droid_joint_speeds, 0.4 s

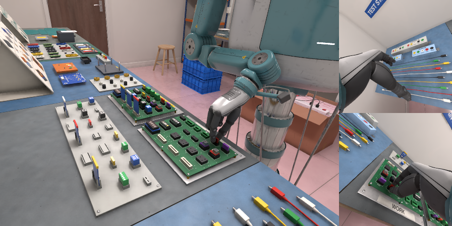R joints -5 16 -52 113 -43 -97 89, 296 -148 32, 13 -9 -99, 75 -64 16, 0, tips 14 40 124, 16 56 126, 7 45 63. L joints 71 32 -64 114 42 -98 67, 491 113 307, 0 0 -100, -100 0 0, 96, tips 15 12 123, 21 -106 124, 4 -106 125. Torso joints 427. Base. Camera 801 -83 356, -82 -33 -47, -40 91 5

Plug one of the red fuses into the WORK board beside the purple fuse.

[0.09, 0.07, 0.07, 0.29, 0.10, -0.19, -0.22, 0.95, 0.002, -0.022, 0.002, -0.003, 0.014, 0.000, 0.000, -0.003, 0.012, 0.00, 0.00, 0.00, 0.00, 0.00, 0.00, 0.00, 0.00, 0.000, 0.000, 0.000, 0.000, 0.000, 0.000, 0.000, 0.000, 0.000, -0.001, 0.000, 0.000, 0.000]
